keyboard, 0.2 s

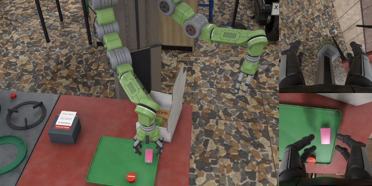R -6 1115 852, 0 100 0, 100 0 -7, 57, tips 18 -36 147, 18 36 147, -18 36 146, -18 -36 146. L 474 1033 1167, 0 100 -1, -58 0 -81, 126, tips 18 74 147, 18 -74 147, -18 -74 147, -18 74 147. Base. Camera 1179, -3 68 74, 100 4 0

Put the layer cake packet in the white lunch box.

R> f13 x10 thumb 0 2 0 index 0 -2 0 middle 0 -2 0 ring 0 2 0
